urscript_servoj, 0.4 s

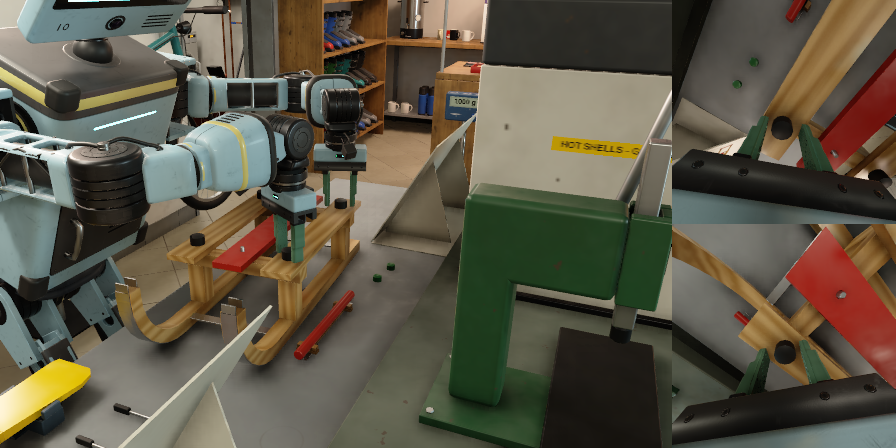R joints 112 13 -87 86 -91 92 -166, 504 -15 980, 0 0 -100, -85 52 0, 43. L joints 107 52 -81 106 88 -95 166, 484 264 981, 0 0 -100, -93 -37 0, 43. Torso joints 443. Base. Camera 972 -900 1436, -36 85 -38, 92 40 1
servoj([1.9513, 0.2299, -1.5257, 1.4997, -1.5887, 1.6139, -2.8961]) # right
rq_move(155) # right
servoj([1.8664, 0.9044, -1.4126, 1.8567, 1.5402, -1.6655, 2.8990]) # left
rq_move(154) # left
set_torso([0.443])
set_base([0.000, 0.000, 0.0000])

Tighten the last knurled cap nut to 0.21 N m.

servoj([1.9534, 0.2331, -1.5167, 1.5047, -1.5903, 1.6195, -2.3905]) # right
rq_move(248) # right
servoj([1.8937, 0.9054, -1.4359, 1.8586, 1.5525, -1.6584, 2.3981]) # left
rq_move(241) # left
set_torso([0.441])
